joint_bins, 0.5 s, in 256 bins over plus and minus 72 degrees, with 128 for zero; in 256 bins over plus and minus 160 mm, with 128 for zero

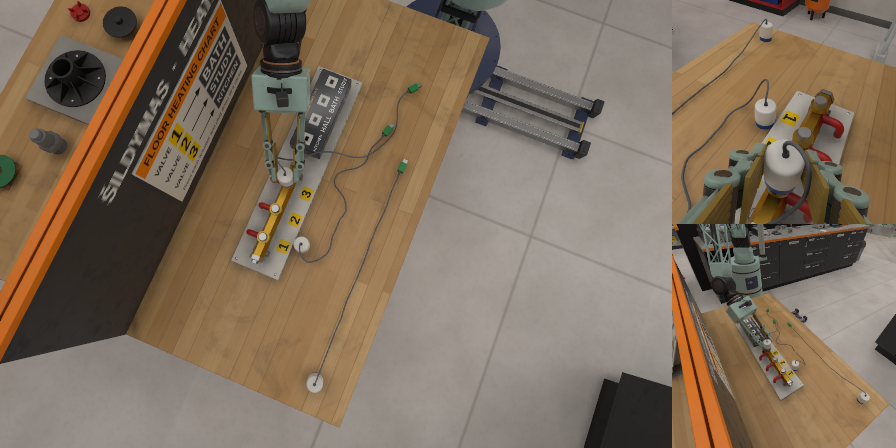R joints 27 51 104 107 34 33, 948 -271 142, 69 24 -68, 34 -94 0, 40. Torso joints 155. Camera 1163 -46 1119, -14 -6 -99, -38 93 0

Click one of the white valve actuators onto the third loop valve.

128 130 128 130 128 126 43 128
